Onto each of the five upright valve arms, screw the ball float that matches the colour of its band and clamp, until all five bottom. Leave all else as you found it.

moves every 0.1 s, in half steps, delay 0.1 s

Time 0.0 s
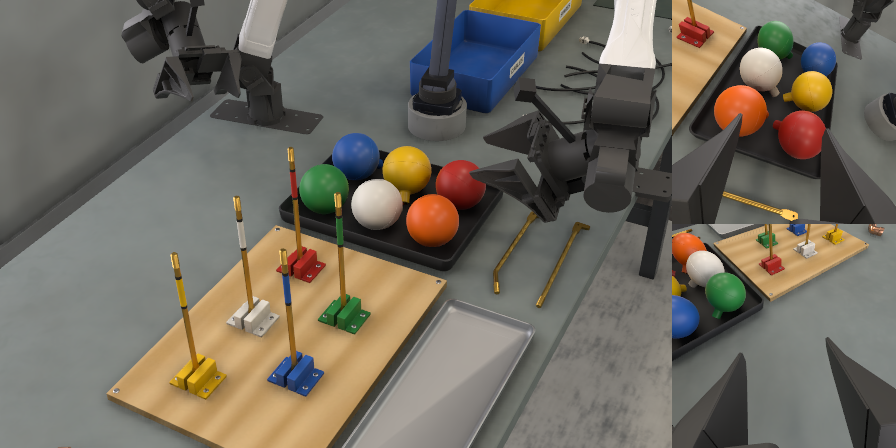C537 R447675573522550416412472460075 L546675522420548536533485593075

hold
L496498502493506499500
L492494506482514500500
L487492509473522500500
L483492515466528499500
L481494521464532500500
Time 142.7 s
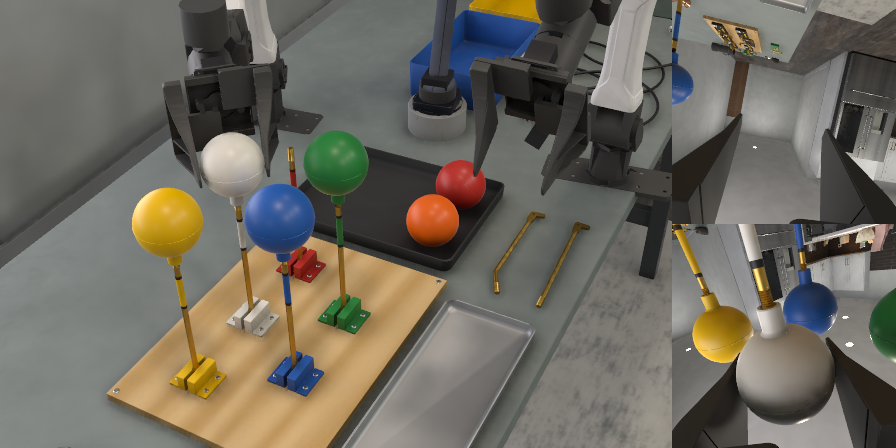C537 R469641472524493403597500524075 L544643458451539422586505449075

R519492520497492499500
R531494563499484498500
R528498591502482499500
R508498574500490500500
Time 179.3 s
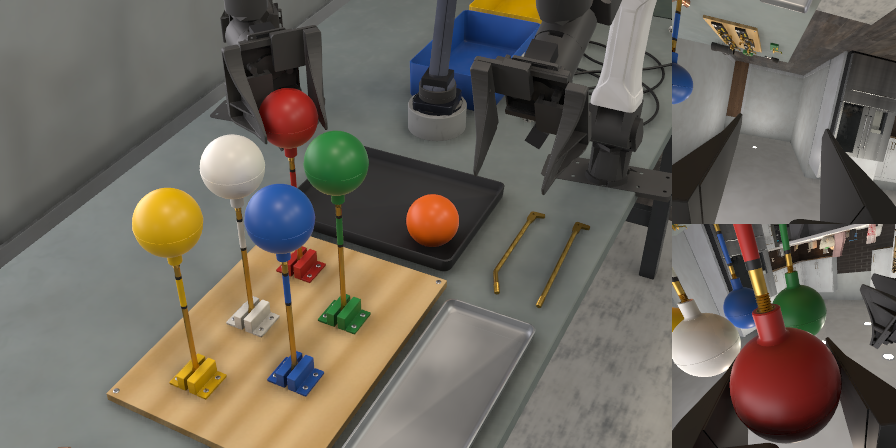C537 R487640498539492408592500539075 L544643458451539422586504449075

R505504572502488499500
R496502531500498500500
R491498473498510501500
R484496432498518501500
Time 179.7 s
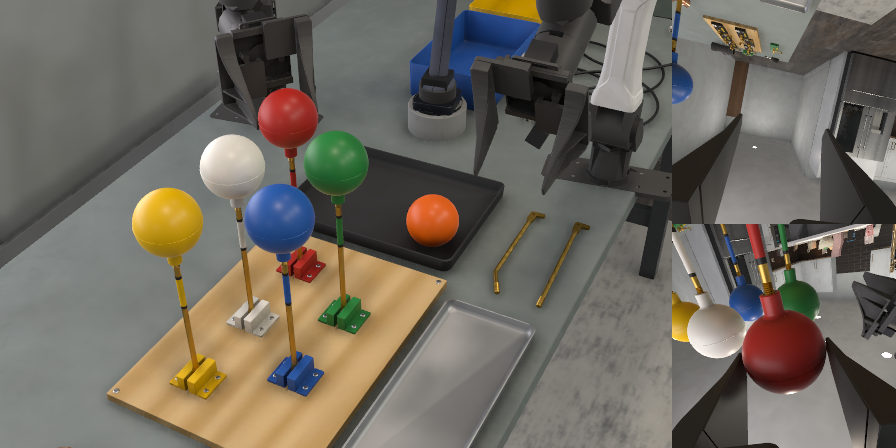C537 R484640506539492408592501539075 L544643458451539422586504449075

R493494414
R500492424498512501500
R509494473498500501500
R519496524500488500500
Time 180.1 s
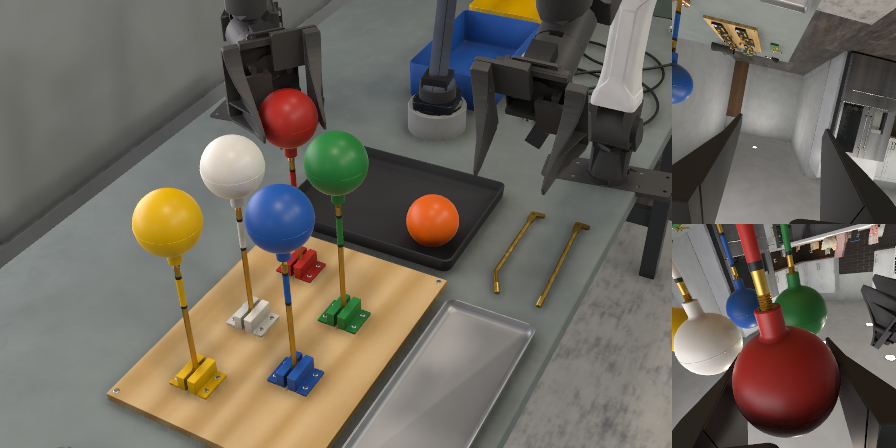C537 R486641496537493407593500537075 L544643458451539422586504449075

R521498568500480500500
R513504597502480499500
R501504578500488500500
R493504535500498500500
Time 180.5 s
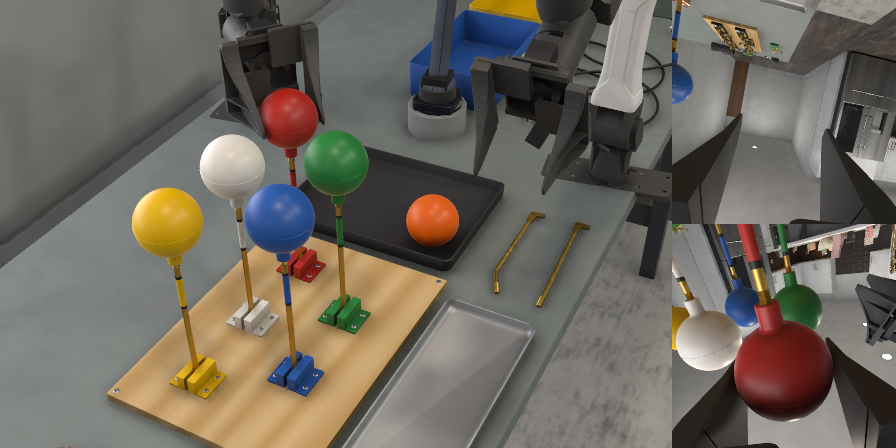C537 R486640503540492408592500540075 L544643458451539422586504449075

R490500476498508501500
R485498434498518501500
R493496414
R500494424498510501500
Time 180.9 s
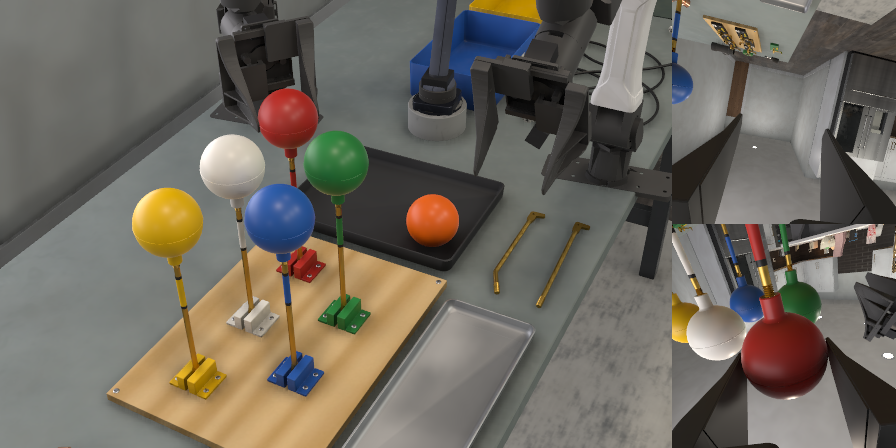C537 R484641503537492408593500537075 L544643458451539422586504449075

R512496474498498501500
R522498525500488500500
R520500566502480499500
R507504590502480499500
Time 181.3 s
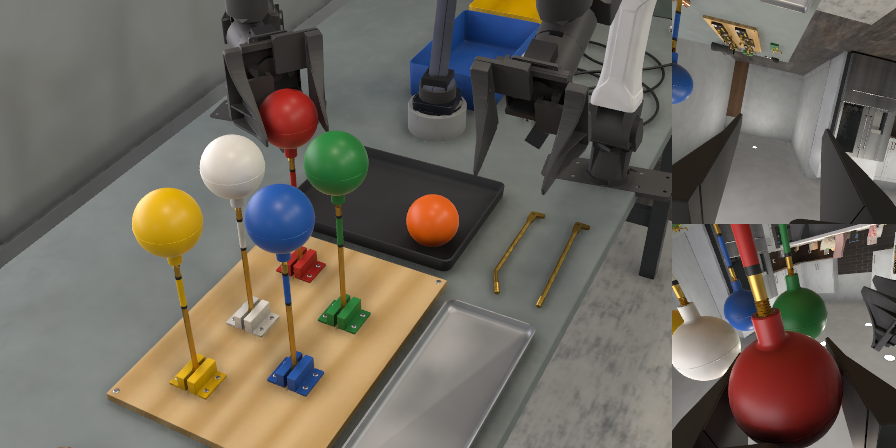C537 R488640497539492408592500539075 L544643458451539422586504449075

R499504574502488499500
R491504536500500500500
R482502482500512500500
R473502442498520501500
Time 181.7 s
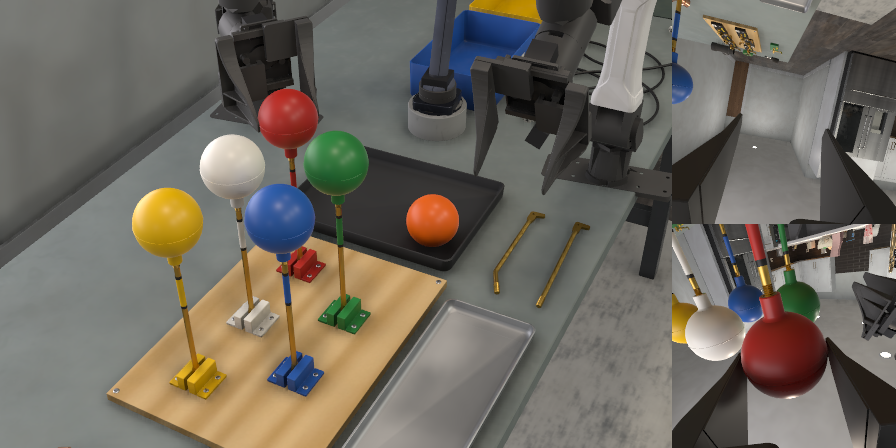C537 R484640505540492409592501540075 L544643458451539422586504449075

R480502429
R486498436
R481498454
hold
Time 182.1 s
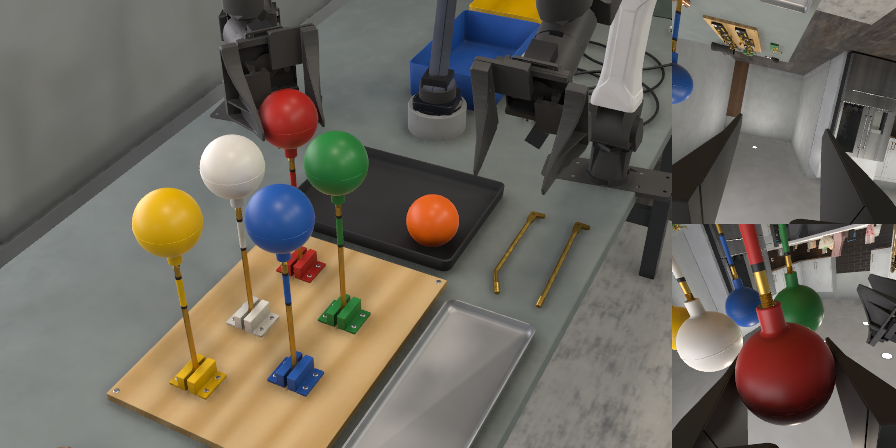C537 R485641499538492408592501538075 L544643458451539422586504449075

R473498478
hold
R477498485498512501500
R500500500500500500500
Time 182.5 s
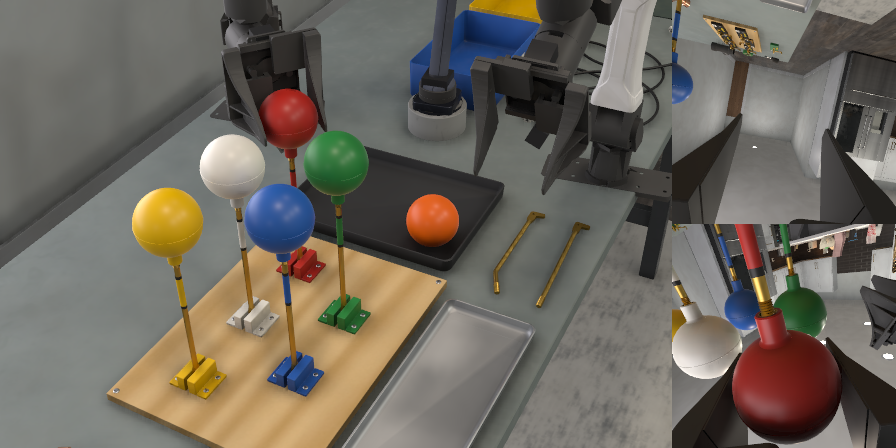C537 R486641497538492408593500538075 L544643458451539422586504449075

R523502520500488500500
R525502541502484499500
R509502563502488499500
R487502589502492499500
R469500607503498501500
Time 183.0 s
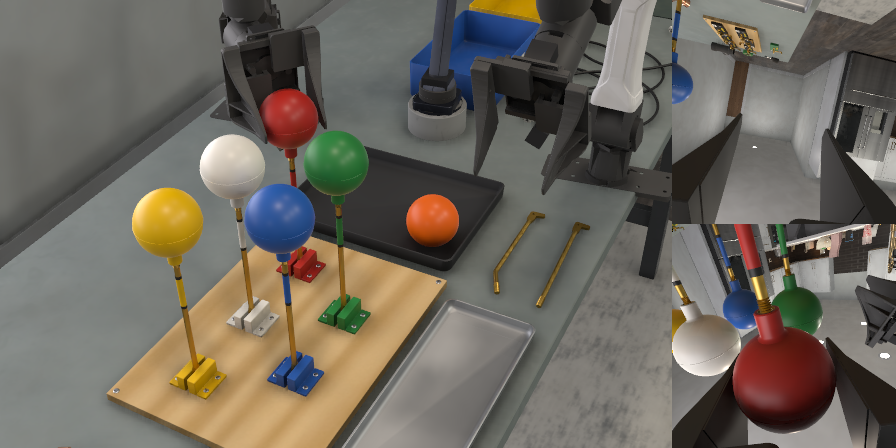C537 R487641500540492409591501541075 L544643458451539422586504449075

R462496602508504503500
R462488589515510504500
R476492559525514505500
R493508544539512507500
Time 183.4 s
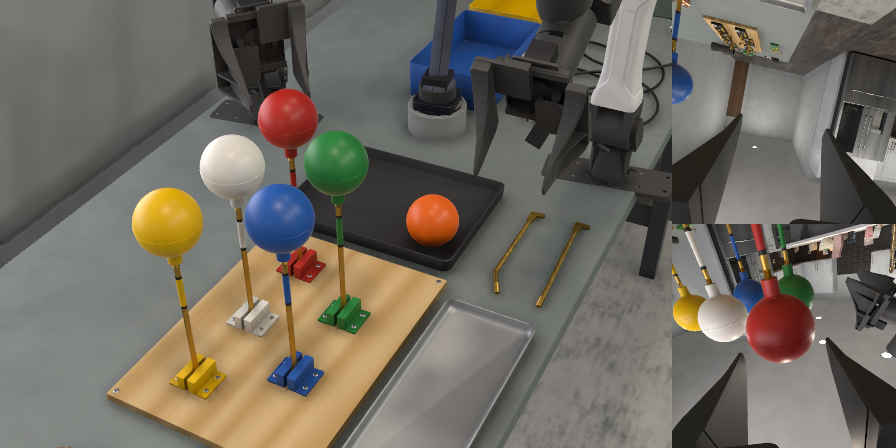C537 R480638516537494407593501537075 L544643458451539422586504449075

R502506539545512509500
R508496543544510512500
R508490547539510512500
R506488548538512510500
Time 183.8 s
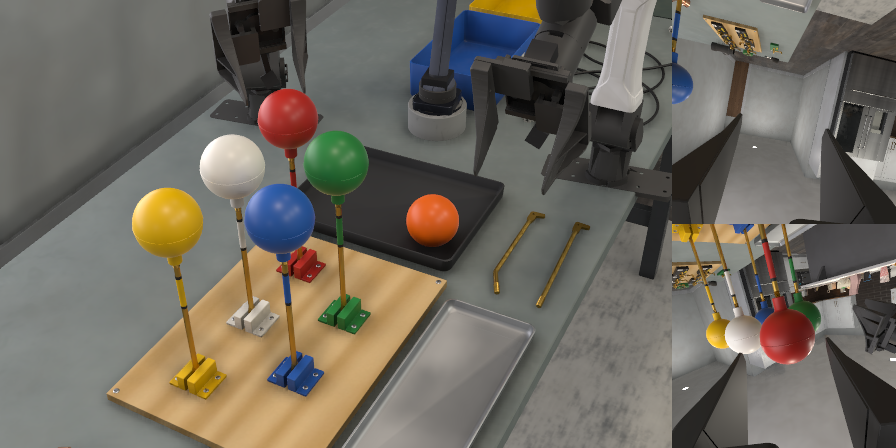C537 R480642522530521407595495530075 L544643458451539422586504449075

R504492543536512509500
R505498536534510510500
R503502528529508508500
R504502521521506505500
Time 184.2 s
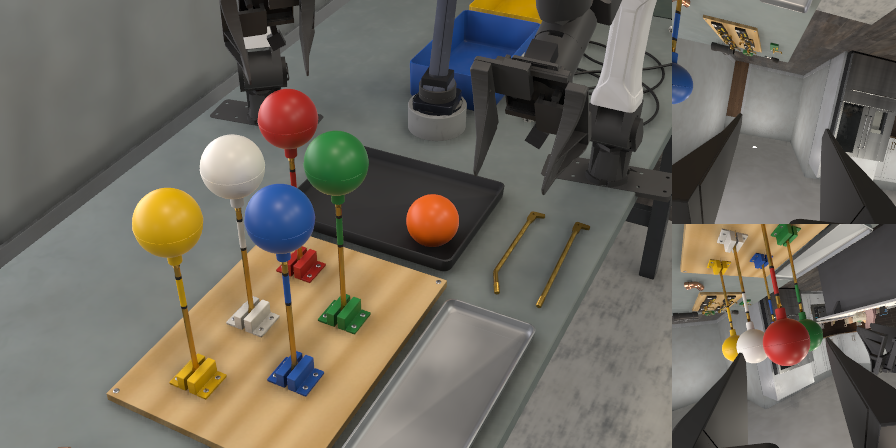C537 R481641530522542412597495522075 L544643458451539422586504449075

hold
hold
R501496502503500501500
hold
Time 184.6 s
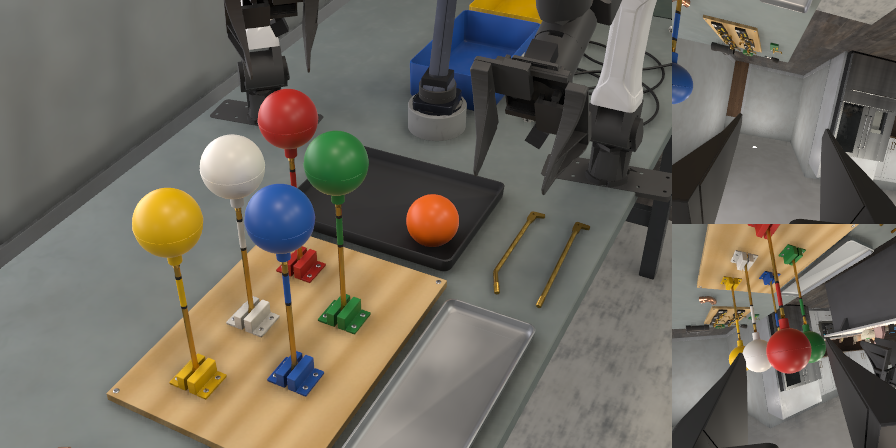C537 R481641532519550415598495520075 L544643458451539422586504449075

hold
hold
hold
hold
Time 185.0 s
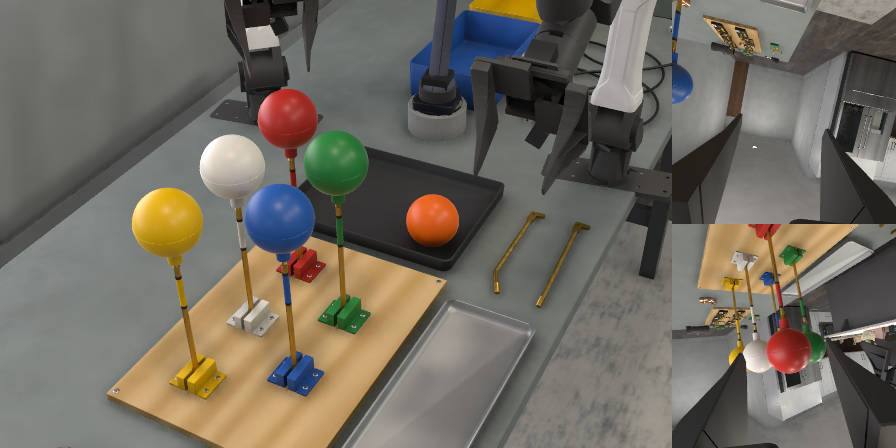C537 R481641532519550416598495520075 L544643458451539422586504449075

hold
hold
hold
hold
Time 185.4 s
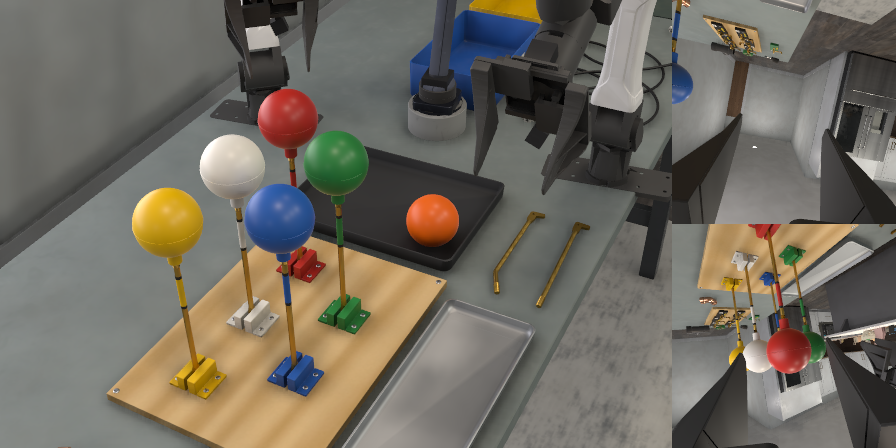C537 R481641532519550416598495520075 L544643458451539422586504449075

hold
hold
hold
hold
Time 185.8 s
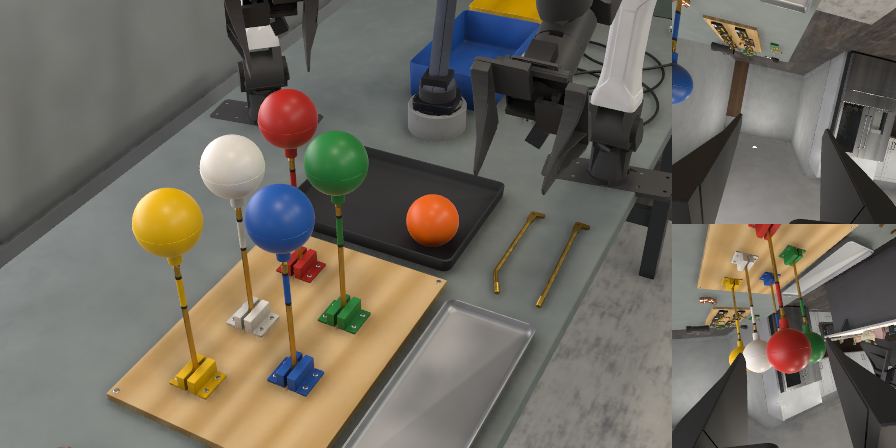C537 R481641532519550416598495520075 L544643458451539422586504449075

done
